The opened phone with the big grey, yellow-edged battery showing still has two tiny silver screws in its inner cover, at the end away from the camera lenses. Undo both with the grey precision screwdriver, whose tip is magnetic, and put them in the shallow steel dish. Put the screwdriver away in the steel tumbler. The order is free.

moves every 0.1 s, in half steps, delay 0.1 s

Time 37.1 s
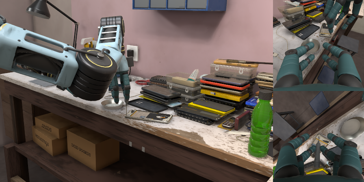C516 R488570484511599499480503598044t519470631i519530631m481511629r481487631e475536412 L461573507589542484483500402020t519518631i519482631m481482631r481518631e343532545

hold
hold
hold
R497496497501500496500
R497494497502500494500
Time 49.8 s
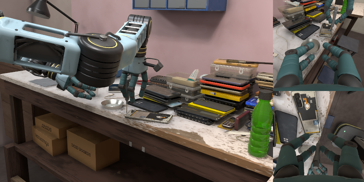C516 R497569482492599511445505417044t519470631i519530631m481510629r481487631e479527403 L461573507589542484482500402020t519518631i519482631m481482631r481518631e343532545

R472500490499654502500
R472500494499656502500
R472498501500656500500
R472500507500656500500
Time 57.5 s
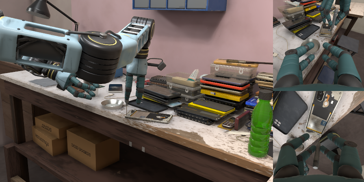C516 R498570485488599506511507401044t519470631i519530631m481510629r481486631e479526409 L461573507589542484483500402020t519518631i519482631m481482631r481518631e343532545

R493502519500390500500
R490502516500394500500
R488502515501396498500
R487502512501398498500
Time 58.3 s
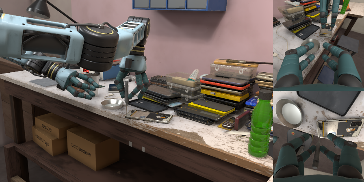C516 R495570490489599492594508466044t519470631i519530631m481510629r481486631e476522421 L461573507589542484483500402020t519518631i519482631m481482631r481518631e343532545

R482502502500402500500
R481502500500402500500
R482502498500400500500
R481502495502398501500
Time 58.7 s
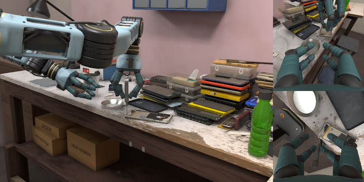C516 R493570490493599488599508511044t519470631i519530631m481510629r481486631e476521423 L461573507589542484483500402020t519518631i519482631m481482631r481518631e343532545

R481502493502396501500
R482502491502394501500
R485502488500392500500
R486502486499392502500
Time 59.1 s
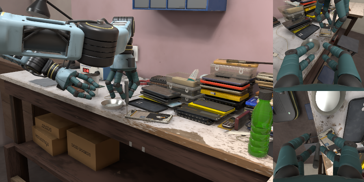C516 R490570489501599487579507561044t519470631i519530631m481510629r481486631e477520421 L461573507589542484482500402020t519518631i519482631m481482631r481518631e343532545

R488502487499404502500
R491502488499424502500
R495502492500450500500
hold
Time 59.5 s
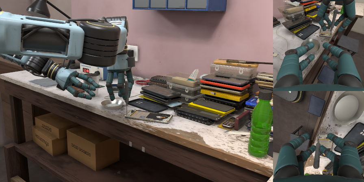C516 R488570487508599489534508594044t519470631i519530631m481510629r481486631e478520418 L461573507589542484482500402020t519518631i519482631m481482631r481518631e343532545

hold
hold
hold
hold
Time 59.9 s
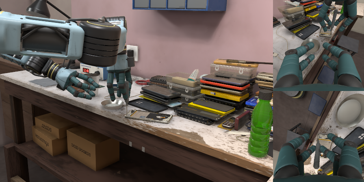C516 R488570487509599489527508596044t519470631i519530631m481510629r481486631e478519417 L461573507589542484483500402020t519518631i519482631m481482631r481518631e343532545

R499494497
R500486500502504501500
R501484503502522501500
R504486508500550500500
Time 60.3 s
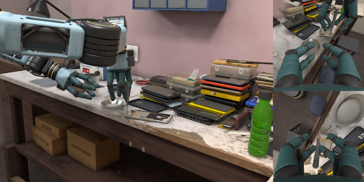C516 R488570487509599489528508596044t519470631i519530631m481510629r481486631e478519417 L461573507589542484483500402020t519518631i519482631m481482631r481518631e343532545

R507490511500586500500
R512494515500618500500
R519498513500640500500
R522500510500650500500
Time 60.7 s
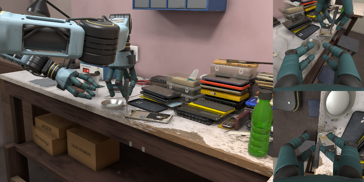C516 R490568489503599487567508574044t519470631i519530631m481510629r481486631e477519420 L461573507589542484483500402020t519518631i519482631m481482631r481518631e343532545

R524500504501652498500
R523500500501654498500
R524500494501654498500e500518494
R523500489500654500500
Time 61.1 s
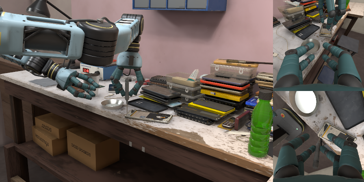C516 R493568490492599489600508501044t519470631i519530631m481510629r481486631e476520423 L461573507589542484483500402020t519518631i519482631m481482631r481518631e343532545

R521500484500654500500
R518500481500654500500
R513498477498654499500
R509500474498654499500
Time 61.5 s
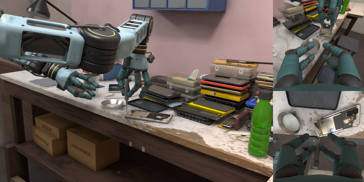C516 R497569488487599498568508427044t519470631i519530631m481510629r481486631e477523418 L461573507589542484482500402020t519518631i519482631m481482631r481518631e343532545

R503498474500654500500
R498500471500654500500
R492498474500654500500
R488498474499654502500
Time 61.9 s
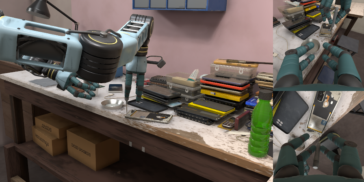C516 R498569484490599509493508401044t519470631i519530631m481510629r481486631e479525409 L461573507589542484482500402020t519518631i519482631m481482631r481518631e343532545

R482500479499654502500
R477500481499654502500
R475500487500654500500
R472500490500654500500
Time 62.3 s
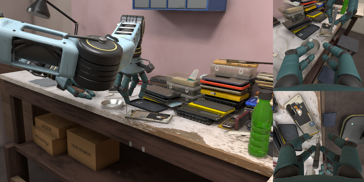C516 R496569482498599513429508430044t519470631i519530631m481510629r481486631e479528401 L461573507589542484482500402020t519518631i519482631m481482631r481518631e343532545

R471498498500654500500
R471500502500654500500
R473498509500656500500
R476500513500656500500
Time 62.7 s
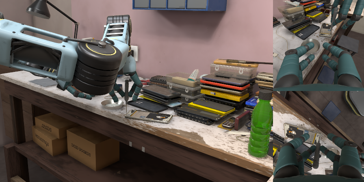C516 R491569481509599509402508516044t519470631i519530631m481510629r481486631e479530400 L461573507589542484482500402020t519518631i519482631m481482631r481518631e343532545

R479498518500656500500
R482500519500650500500
R487500519500632500500
R490500516500604500500
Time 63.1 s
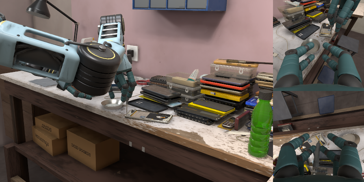C516 R489569483513599499445508583044t519470631i519530631m481510629r481486631e477532408 L461573507589542484483500402020t519518631i519482631m481482631r481518631e343532545

R494500511501568498500
hold
hold
hold
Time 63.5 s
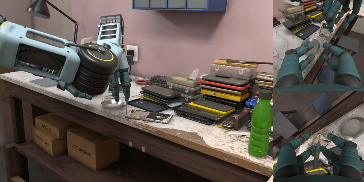C516 R488569485512599495479508597044t519470631i519530631m481510629r481486631e476534414 L461573507589542484483500402020t519518631i519482631m481482631r481518631e343532545

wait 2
R499502497
R499504496500502500500
R499506496
R499508497
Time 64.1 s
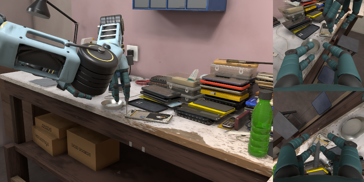C516 R488570485513599495480508598044t519470631i519530631m481510629r481486631e475534414 L461573507589542484483500402020t519518631i519482631m481482631r481518631e343532545

hold
hold
hold
R499502497500492500500
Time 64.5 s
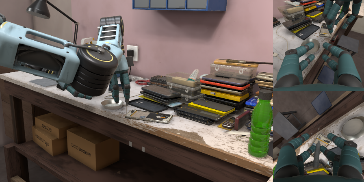C516 R488570485513599494481508598044t519470631i519530631m481510629r481486631e475534413 L461573507589542484483500402020t519518631i519482631m481482631r481518631e343532545

R499502496499482502500
R501504492499464502500
R502502488499446502500
R503502486500430500500
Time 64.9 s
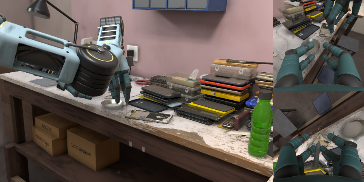C516 R488570484513599495474508596044t519470631i519530631m481510629r481486631e476534413 L461573507589542484483500402020t519518631i519482631m481482631r481518631e343532545

R505502485500420500500
R505504485500414500500
R507504486500412500500
R509504486500412500500
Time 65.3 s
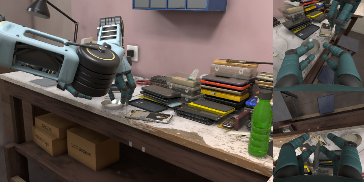C516 R489570482514599501435508575044t519470631i519530631m481510629r481486631e477533408 L461573507589542484482500402020t519518631i519482631m481482631r481518631e343532545

R510502489499412502500
R512502490499410502500
R513502492499414502500
R508504495500436500500
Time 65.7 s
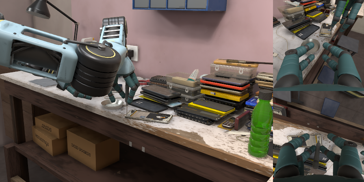C516 R491570481511599507408508537044t519470631i519530631m481510629r481486631e478531402 L461573507589542484482500402020t519518631i519482631m481482631r481518631e343532545

R506504496500460500500
hold
hold
hold
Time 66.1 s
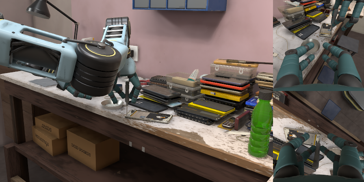C516 R492570480509599510402508516044t519470631i519530631m481510629r481486631e479530400 L461573507589542484483500402020t519518631i519482631m481482631r481518631e343532545

hold
R501502498500492500500
R501502498500482500500
R505502498500464500500
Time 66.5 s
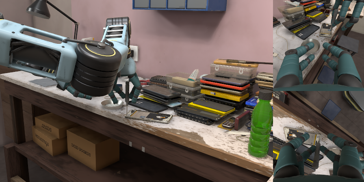C516 R492570480509599510401508515044t519470631i519530631m481510629r481486631e479530400 L461573507589542484483500402020t519518631i519482631m481482631r481518631e343532545

R507502498498448499500
R511502500498432499500
R513504500500422500500
R515504501500414500500
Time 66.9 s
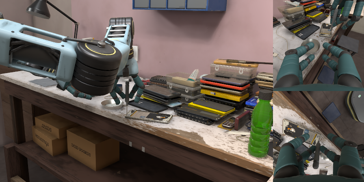C516 R493570480506599512401508486044t519470631i519530631m481510629r481486631e479530399 L461573507589542484483500402020t519518631i519482631m481482631r481518631e343532545

R514504503500412500500
R513502505500410500500
R512502507500412500500
R512504509500410500500
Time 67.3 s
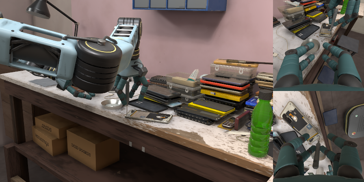C516 R495570481499599514418508444044t519470631i519530631m481510629r481486631e479528399 L461573507589542484483500402020t519518631i519482631m481482631r481518631e343532545

R509504510501410498500
R509502512501410498500
R507502511501412498500
R506502513501412498500
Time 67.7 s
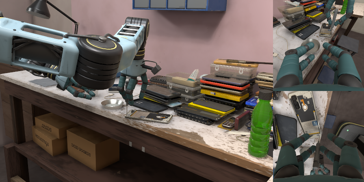C516 R497570482494599513448508415044t519470631i519530631m481510629r481486631e479527402 L461573507589542484483500402020t519518631i519482631m481482631r481518631e343532545

R505504515501412498500
R501504515501410498500
R499502515498410499500
R499502515501410498500
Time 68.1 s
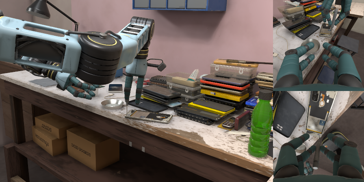C516 R498570485488599509498509400044t519470631i519530631m481510629r481486631e479526407 L461573507589542484483500402020t519518631i519482631m481482631r481518631e343532545

R497502514501412498500
R495504513501414498500
R493504514501414498500
R491504514501416498500
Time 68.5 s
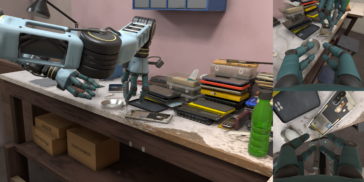C516 R497570487486599503543509410044t519470631i519530631m481510629r481486631e478525413 L461573507589542484483500402020t519518631i519482631m481482631r481518631e343532545

R491504512501416498500
R490504511500418500500
R488502509500420500500
R487502508500422500500
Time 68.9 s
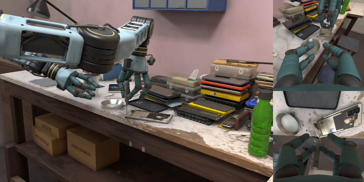C516 R496570488486599497574509433044t519470631i519530631m481510629r481486631e477523418 L461573507589542484483500402020t519518631i519482631m481482631r481518631e343532545

R487502506501422498500
R487502506501422498500
R486502503501422498500
R485504501500422500500
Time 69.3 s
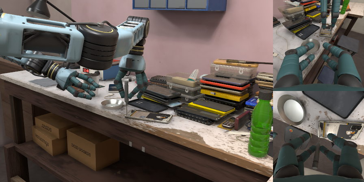C516 R494570490489599491596508474044t519470631i519530631m481510629r481486631e476522422 L461573507589542484483500402020t519518631i519482631m481482631r481518631e343532545

R485504501502422501500
R485502499502420501500
R485502499502420501500
R484502496500418500500
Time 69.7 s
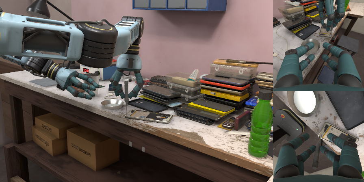C516 R492570490493599488598508515044t519470631i519530631m481510629r481486631e476521423 L461573507589542484483500402020t519518631i519482631m481482631r481518631e343532545

R485504495500418500500
R486504493500416500500
R486504491502416501500
R487502489502414501500
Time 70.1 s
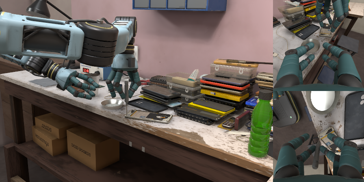C516 R490570489500599486583508556044t519470631i519530631m481510629r481486631e476520422 L461573507589542484483500402020t519518631i519482631m481482631r481518631e343532545

R488502487502412501500
R488504487500410500500
R490504486500414500500
R491504488500436500500
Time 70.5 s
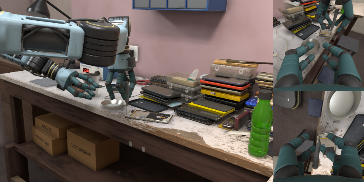C516 R489570488506599488549508587044t519470631i519530631m481510629r481486631e478520419 L461573507589542484482500402020t519518631i519482631m481482631r481518631e343532545

R496502492499460502500
hold
hold
hold
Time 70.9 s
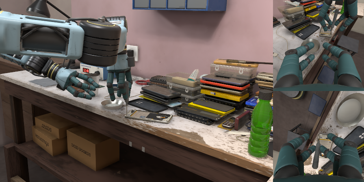C516 R488570487508599489528508596044t519470631i519530631m481510629r481486631e478519416 L461573507589542484483500402020t519518631i519482631m481482631r481518631e343532545

hold
R498496499
R498490499500502500500
R501486503500522500500
R504486506500548500500
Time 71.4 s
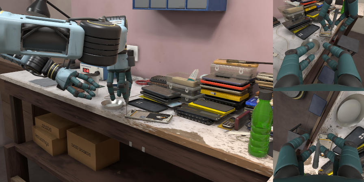C516 R488570487508599489528508596044t519470631i519530631m481510629r481486631e478519416 L461573507589542484483500402020t519518631i519482631m481482631r481518631e343532545

R509490512500588500500
R512494515500618500500
R516498514500640500500
R519500511501648498500
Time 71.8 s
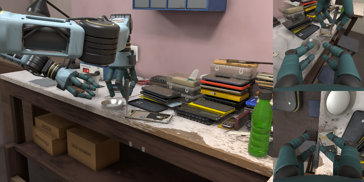C516 R489568488503599487560509579044t519470631i519530631m481510629r481486631e477519420 L461573507589542484483500402020t519518631i519482631m481482631r481518631e343532545

R523500506501652498500
R525500501499654497500e495514509
R525500496498654499500
R522500491498654499500
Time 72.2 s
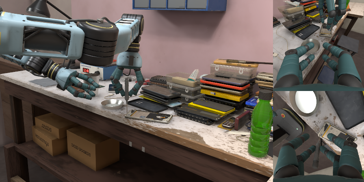C516 R493568490492599489600508501044t519470631i519530631m481510629r481486631e476520422 L461573507589542484483500402020t519518631i519482631m481482631r481518631e343532545

R522500487500654500500
R520500480500654500500
R515500476500654500500
R509498474500654500500
